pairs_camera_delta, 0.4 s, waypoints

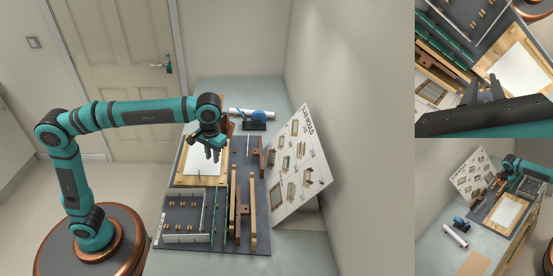R 19 75 982, 7 77 63, -77 -37 53, 27. Camera 845, -7 -77 -63

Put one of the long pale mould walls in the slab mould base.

position x=+72 y=+46 z=+5 rotation rx=-2.2 ry=-23.4 rz=-19.2
